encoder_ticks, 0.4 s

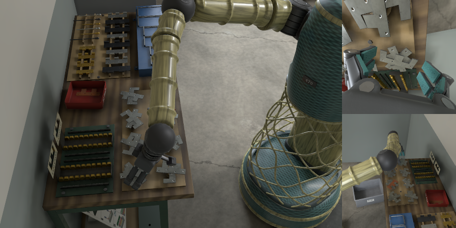R joints 110 20 60 79 94 80 -64, 909 -106 58, 18 -31 -93, 88 48 1, 106. Torso joints 558. Camera 1198 470 1038, -40 -54 -74, -80 60 -1
3296,2272,2728,2943,3116,2963,1322,106,558

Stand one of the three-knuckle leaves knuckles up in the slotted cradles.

3284,2272,2721,2946,3107,2950,1330,106,558
